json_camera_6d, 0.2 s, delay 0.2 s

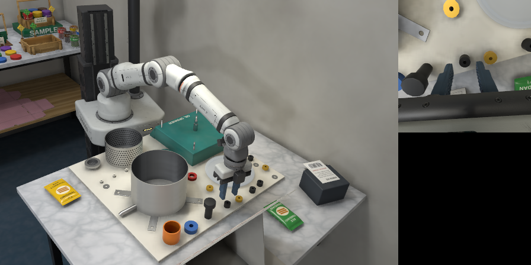R 95 195 1193, -9 83 55, 86 -21 46, 37. Base. Camera 872, 9 -83 -55
{"arm": {"position": [0.095, 0.195, 1.193], "rotation": [-0.501, -0.519, 0.693, 0.861, -0.212, 0.463], "gripper": 0.037}, "base": [0.000, 0.000, 0.000]}

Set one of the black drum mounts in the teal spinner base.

{"arm": {"position": [0.099, 0.201, 1.191], "rotation": [-0.501, -0.514, 0.696, 0.861, -0.213, 0.462], "gripper": 0.037}, "base": [0.000, 0.000, 0.000]}
